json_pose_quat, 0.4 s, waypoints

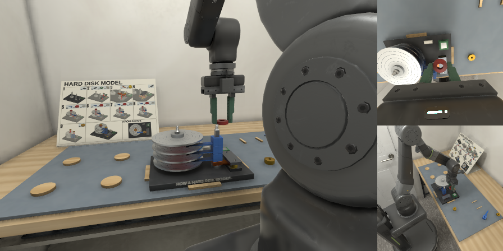R 445 -91 146, -1 -1 -100, -18 -98 1, 35. Base. Camera -23 175 261, 92 -32 -24, -34 -94 -3
{"arm": {"position": [0.445, -0.091, 0.146], "rotation": [0.004, 0.996, -0.091, -0.003], "gripper": 0.035}, "base": [0.000, 0.000, 0.000]}

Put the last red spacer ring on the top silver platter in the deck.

{"arm": {"position": [0.454, 0.009, 0.170], "rotation": [-0.002, 0.999, 0.037, -0.003], "gripper": 0.025}}
